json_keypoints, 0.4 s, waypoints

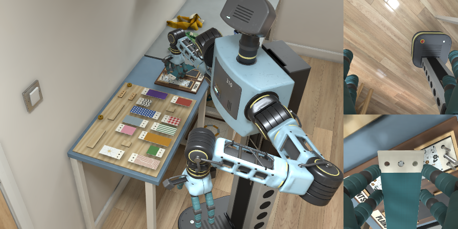R 62 -604 74, 0 1 -100, 38 -92 -1, 45, tips 19 -30 131, 19 31 131, -19 31 131, -19 -30 131. L 384 370 397, 0 0 -100, 0 -100 0, 112, tips 19 66 131, 19 -66 131, -19 -66 131, -19 66 131. Base. Camera 676 936 1288, -27 -69 -67, -94 35 2
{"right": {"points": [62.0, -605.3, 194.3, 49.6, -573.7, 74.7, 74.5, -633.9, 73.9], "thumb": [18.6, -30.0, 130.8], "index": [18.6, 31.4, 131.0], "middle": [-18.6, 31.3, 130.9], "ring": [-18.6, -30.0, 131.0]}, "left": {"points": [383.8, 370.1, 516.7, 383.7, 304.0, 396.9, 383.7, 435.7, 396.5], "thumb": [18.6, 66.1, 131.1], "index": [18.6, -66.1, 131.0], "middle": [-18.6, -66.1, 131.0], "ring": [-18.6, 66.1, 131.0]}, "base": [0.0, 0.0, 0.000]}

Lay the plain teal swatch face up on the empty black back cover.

{"right": {"points": [32.0, -700.6, 193.9, 43.4, -678.6, 73.8, 18.4, -722.5, 74.0], "thumb": [18.6, -16.9, 128.0], "index": [18.6, 10.5, 126.2], "middle": [-18.6, 10.3, 126.0], "ring": [-18.6, -9.8, 126.0]}, "left": {"points": [383.9, 369.7, 516.7, 383.8, 303.7, 396.7, 383.8, 435.4, 396.6]}, "base": [0.0, 0.2, 0.000]}
